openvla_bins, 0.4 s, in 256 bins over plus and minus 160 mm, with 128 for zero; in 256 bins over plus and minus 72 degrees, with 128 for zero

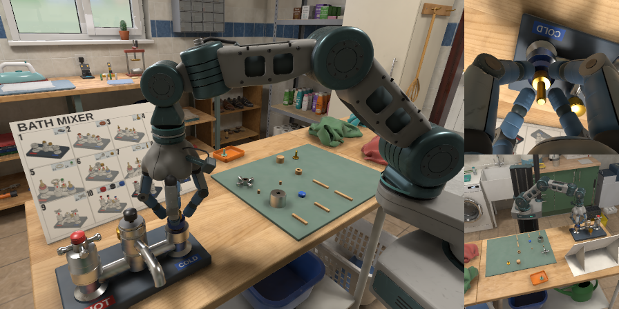R -118 116 585, -2 91 41, -99 4 -13, 31, tips 0 -25 158, 25 0 157, 0 25 157, -25 0 157. Base. Camera 478, 2 -91 -41

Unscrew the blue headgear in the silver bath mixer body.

128 128 128 128 120 124 25 128 132 128 124 128 128 128 123 128 133 128 128 128 128 128
